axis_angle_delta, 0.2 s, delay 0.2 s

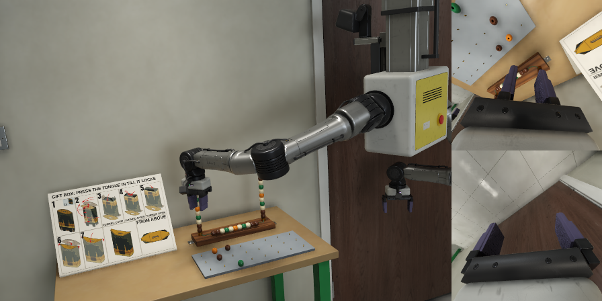R 140 -220 721, 0 0 -100, 78 62 0, 94. L 474 623 943, 0 0 -100, 96 27 0, 33. Base. Camera -705 1537 1503, 72 -65 -24, -69 -72 -9

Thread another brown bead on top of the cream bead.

right position: 0.0 0.0 0.0
left position: -7.0 1.2 -6.3; rotation: -0.99 0.02 0.10 0.2
base: 0.0 0.0 0.0
